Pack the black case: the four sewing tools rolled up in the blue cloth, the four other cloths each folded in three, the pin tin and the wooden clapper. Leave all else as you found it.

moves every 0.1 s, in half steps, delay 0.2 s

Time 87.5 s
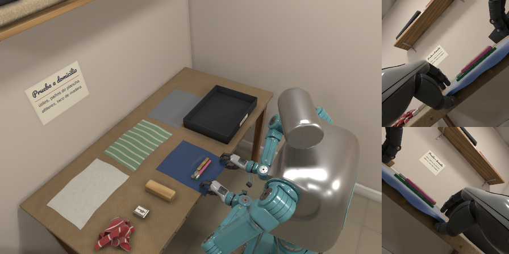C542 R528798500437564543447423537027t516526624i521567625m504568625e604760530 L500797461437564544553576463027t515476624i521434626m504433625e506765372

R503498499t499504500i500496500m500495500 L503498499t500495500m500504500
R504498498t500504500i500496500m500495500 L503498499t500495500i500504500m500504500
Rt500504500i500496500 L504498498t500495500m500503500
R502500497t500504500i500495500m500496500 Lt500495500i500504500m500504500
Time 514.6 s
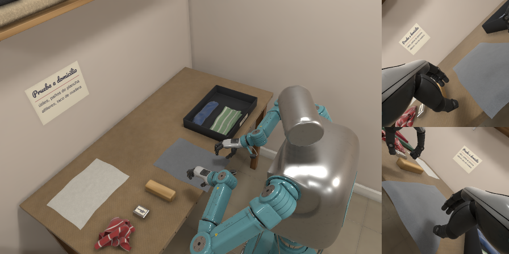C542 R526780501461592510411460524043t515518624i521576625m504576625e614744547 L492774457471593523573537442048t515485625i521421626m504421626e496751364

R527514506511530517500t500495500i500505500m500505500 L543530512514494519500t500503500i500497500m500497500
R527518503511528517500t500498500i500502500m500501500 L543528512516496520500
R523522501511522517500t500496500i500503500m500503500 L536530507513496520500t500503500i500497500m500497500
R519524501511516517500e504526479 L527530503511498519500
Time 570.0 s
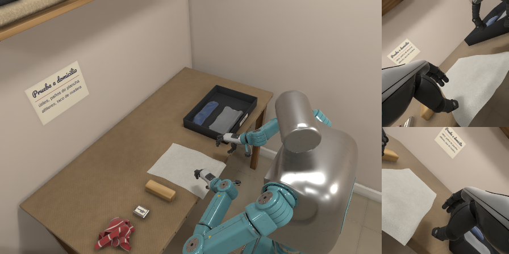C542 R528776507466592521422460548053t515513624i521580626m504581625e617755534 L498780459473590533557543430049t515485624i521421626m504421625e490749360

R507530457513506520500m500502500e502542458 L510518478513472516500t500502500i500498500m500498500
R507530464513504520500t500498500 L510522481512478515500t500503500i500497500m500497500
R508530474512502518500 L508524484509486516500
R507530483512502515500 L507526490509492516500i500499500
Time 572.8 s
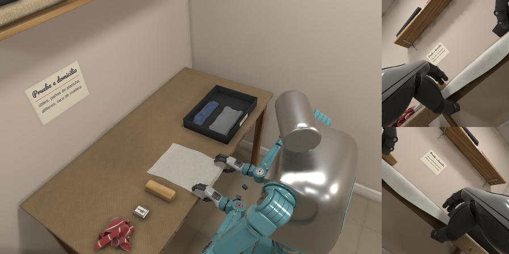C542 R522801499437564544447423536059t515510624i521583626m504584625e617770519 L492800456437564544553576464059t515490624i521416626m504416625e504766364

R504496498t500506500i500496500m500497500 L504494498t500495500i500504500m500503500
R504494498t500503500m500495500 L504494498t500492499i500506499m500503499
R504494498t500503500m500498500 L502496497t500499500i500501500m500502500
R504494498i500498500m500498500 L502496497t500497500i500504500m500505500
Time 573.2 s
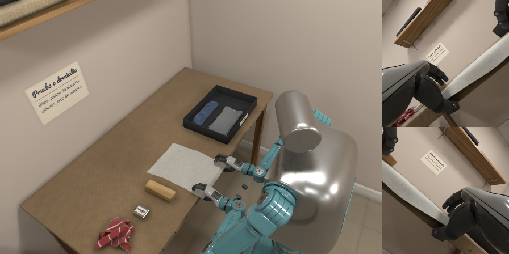C542 R522800499437564544447423536052t515514624i521581626m504582625e617770519 L493800456437564544553576464054t515487625i521418626m504418625e504766364

R504496498t500504500i500494500m500495500 L504496498t500499500i500501500m501500500
R504496498 L504496498t500494500i500504500m500501500
R504496498t500504500i500494500m500495500 L504496498t500497500i500504500m500504500
R504496498t500504500m500495500 L504496498t500496500i500505500
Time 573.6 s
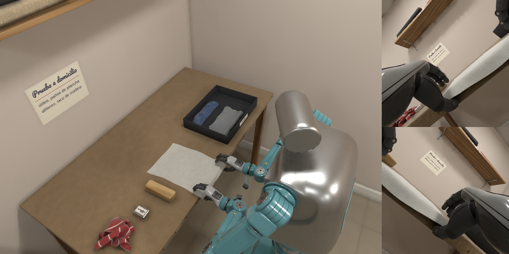C542 R523799499437564544447423536044t515518624i521576626m504577625e618770519 L493799456437564544553576464045t515483624i521423625m504422625e504766364

R504498498i500495500m500495500 L504496498t500496500i500505500m500505500
R505498496t500504500i500497500m500496500 L504498498i500505500m500505500
R505496496t500504500i500495500m500495500 L505498496t500496500i500505500m500505500
Rt500504500e497496505 L505496496t500496500i500505500m500505500
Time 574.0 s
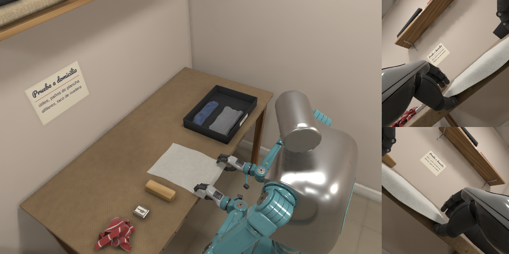C542 R524798498437564544447423536033t515522624i521570626m504570625e618770519 L494798455437564544553576464036t515478624i521428625m504426625e504766363

R504498498t500504500i500495500m500495500 Lt500496500i500505500m500505500
R504498498t500504500 L502498497t500496500i500504500m500505500
R504498498t500504500i500496500m500496500 L504498498t500496500i500505500m500505500
R504498498t499504500 L504498498t500496500m500505500
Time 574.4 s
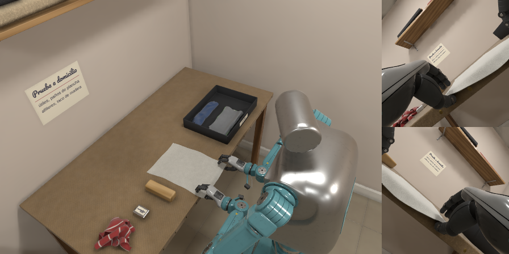C542 R525797498437564544447423536023t516527624i521565626m504565625e618769519 L495797455437564544553576464025t515474624i521435625m504433625e504766363

R504498498t500501499i500497499 L504498498t500496500i500504500m500505500
R504498498t500506498i500494498m500497499 L505500496t500496500m500504500
R505498496t500504500i500496500m500495500 L505500496m500501500
Rt500502501 L504498498t500494498i500505498m500502499
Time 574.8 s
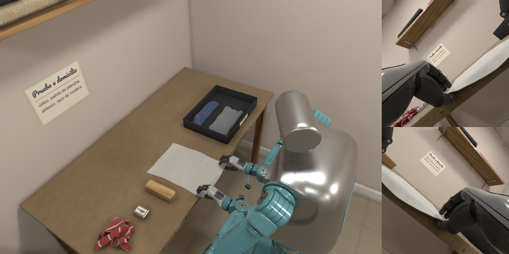C542 R526797497437564544447423536015t515531624i521560626m504561625e619769519 L496797454437564544553576464014t516469624i521440625m504439625e504766362

R502500497t500501501 L504498498t499496500i500502500m500503500
Rt500499500 Lt500497500i500502500m500501500
Rt500504499i500496499m500498499 Lt500494498i500503499m500502499
Rt500502500i500497500m500498500 Lt500498500i500503500m500504500
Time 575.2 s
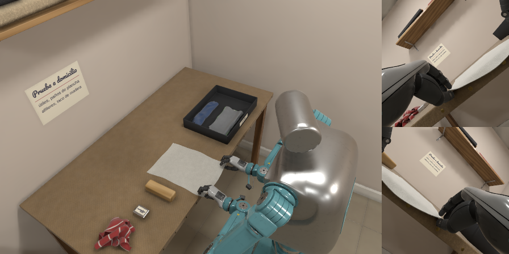C542 R526797497437564544447423536007t515534624i521557626m504557625e619770519 L497797453437564544553576464005t516463624i521444624m504442625e505766362

Rt500504500i500495500m500495500 Lt500498501i500503501
R503500499i500496500 L501500498m500504501
Rt500504500i500495499m500495500 Lt500496500i500505500m500505500
Rt500505500i500494499m500494500 Lt500494500i500507499m500506500
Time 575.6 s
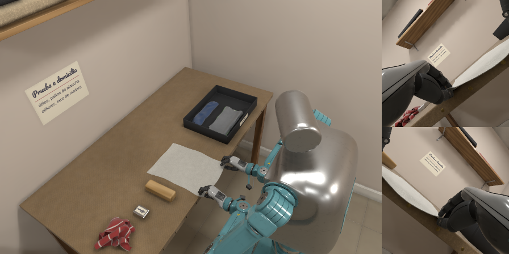C542 R527797496437564544447423536002t516537624i521553626m504554625e619770519 L497797453437564544553576464001t515461624i521446625m504445625e505766362

Rt500506500 Lt500493499i500507498m500507499
Rt500506498i499496498m500497498 Lt500492498m500503498
Rt501513496i498492497m501495497 Lt501486495i499510496m501505496
Rt501518494i498489496m501493496 Lt501481493i498513495m501507496
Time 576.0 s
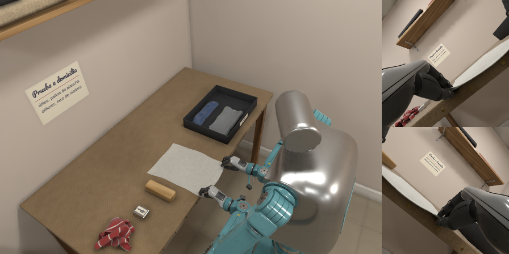C542 R527797496437564544447423536000t515536626i522551626m504550627e619770519 L497797453437564544553577464000t515462626i522447626m504449627e505766362

Rt501518494i499488496
hold
hold
hold
hold
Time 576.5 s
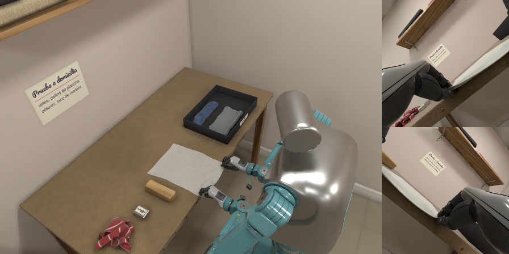C542 R527797496437564544447423536000t516536626i522550626m504549626e619770519 L497797453437564544553576464000t516462626i522448626m504449626e505766362

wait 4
R496492502 L498492503
R493484503 L495484504
R492476504 L492476504
R491470506 L491472506e485488504
R489468509 L490468508
R487466508 L487466508
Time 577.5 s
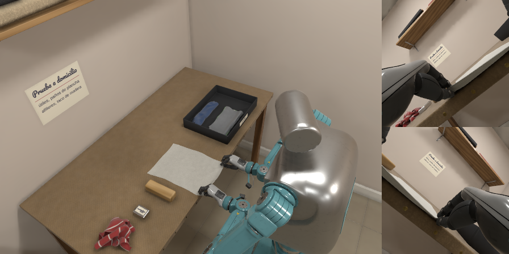C542 R526794497437564544447423536000t515537625i522550625m504549626e619769520 L496794454437564544553576464000t516461626i522448626m504449626e504765362

R486464510 L484464509
R482462512e485488516 L482462512
R478458514e479484517 L477458516
R473454518 L473454518
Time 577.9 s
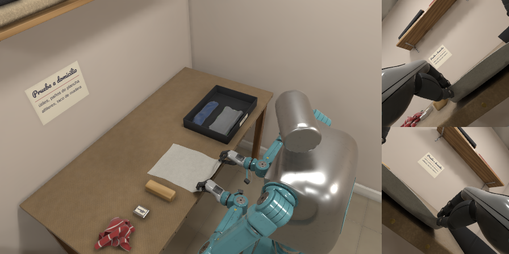C542 R523787499437564544447423536000t515537625i522549625m504549626e618768522 L494787456437565544553576464000t516461626i522448626m504449626e501763362

R471450519 L471450519
R468448522 L470448521
R467446524 L466446523e473474516
R466444523 L466444523e472470517
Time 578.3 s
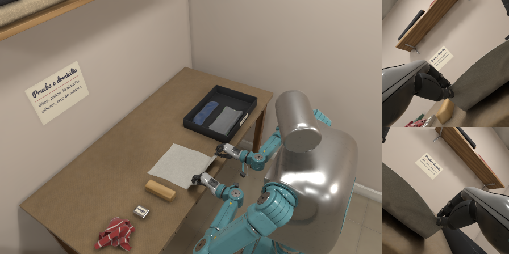C542 R518777502437564544447423536000t515537625i522549625m504549626e613764525 L488777459437565544553576464000t516461626i522448626m504449626e497759364

R466444523 L466442523e476472518
R467442521 L468444522e479474517
R470442521 L468442522e479474517
R472442520 L472442520e480472516
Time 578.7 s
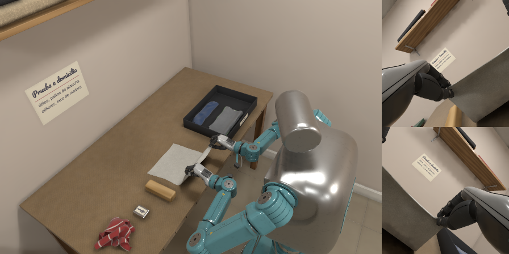C542 R511765507437564544447423536000t515537625i522549625m504549626e608760528 L481765464437565543553576464000t516461626i522448626m504449626e492754368

R475444517 L476444518e483474515
R480444513 L480444513e483474515
R482446512 L481446511
R485446512 L483446511
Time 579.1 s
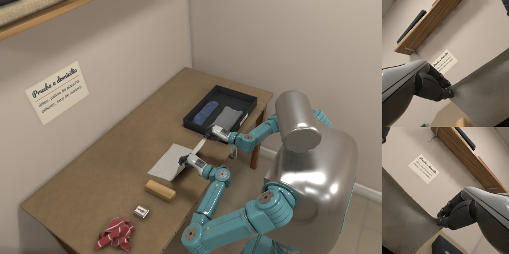C542 R505753511437564544447423536000t515537625i522549625m504549626e602755531 L475753469437565544553576464000t516461626i522448626m504449626e488748372

R486444510e476472511 L486446510
R487444508e476468511 L489444509
R487446508e476470508 L487444508
R489446509 L487446508
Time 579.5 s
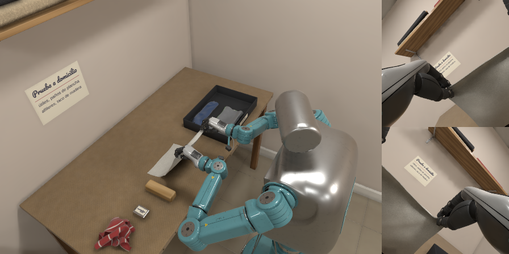C542 R501742514437564544447423536000t515537625i522549625m504549626e597750533 L472742471437565543553576463000t516461626i522448626m504449626e485743375

R490446508 L488446507
R491444506 L491444506e487468516
R492444504 L492444504e487466513
R492444504 L492444504e488468514
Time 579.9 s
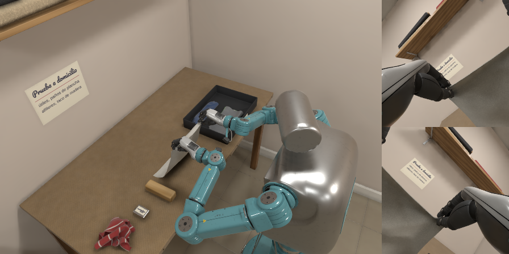C542 R499730516437564544447423536000t515537625i522549625m504549626e592744534 L469730473437565544553576464000t516461626i522448626m504449626e483738378

R495444504 L495446504e491470513
R499444502 L499444502
R505442496 L505440496
R511440491e479464503 L510438492501500503500
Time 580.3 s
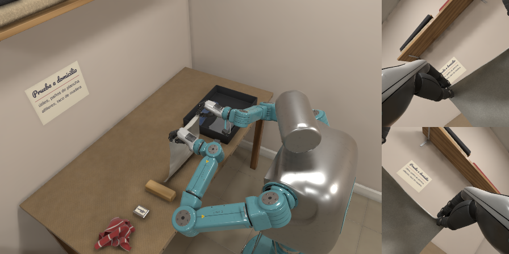C542 R497718517437564544447423536000t515537625i522549625m504549626e587738535 L468718474437565544553576463000t516461626i522448626m504449626e480731381

R520436484502500501500e479460503 L520436487
R528434483501500503500e478460500 L529434481501500503500
R533436479501500503500 L533436479502500504500
R532440478503500502500 L532442478
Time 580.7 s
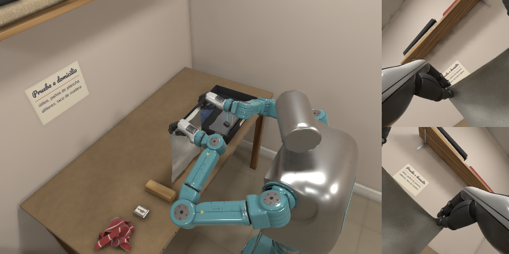C542 R500705515437564544448423536000t515537625i522549625m504549626e582731535 L470705472437564544552577464000t516461626i522448626m504449626e479724384

R527452482 L527452482502500501500
R520464487501500503500 L522464486502500501500
R513480492 L512480493e498480503
R505492496500500500500
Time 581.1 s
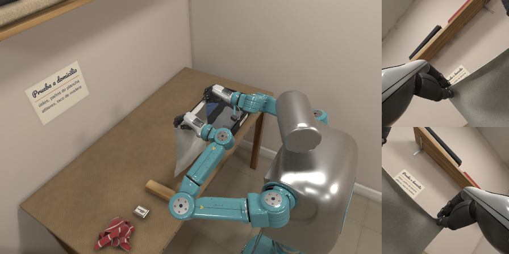C542 R506693511435562545449421535000t515537625i522549625m504549626e578723535 L476693468436562545551578465000t516461626i522448626m504449626e478717388

L498500499
hold
hold
hold
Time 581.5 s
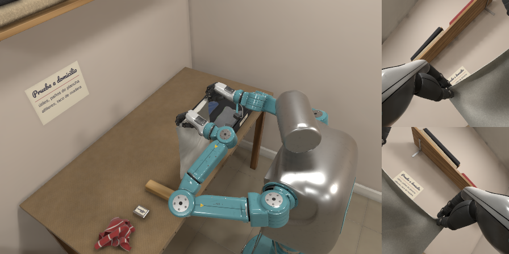C542 R508690510435562545449421535000t515537625i522549625m504549626e577722534 L478690467435562545551579465000t516461626i522448626m504449626e478714388

hold
hold
hold
hold
